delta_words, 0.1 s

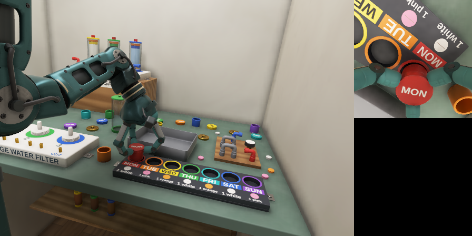R -85 280 517, -1 100 -1, -100 -1 8, 36, tips 0 -24 135, 24 14 134, -24 14 134. Base. Camera 317, 3 31 95, 100 -9 0

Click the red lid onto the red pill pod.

R right 2 down 2 close 15t500518489i476486483m524486483 B500500500
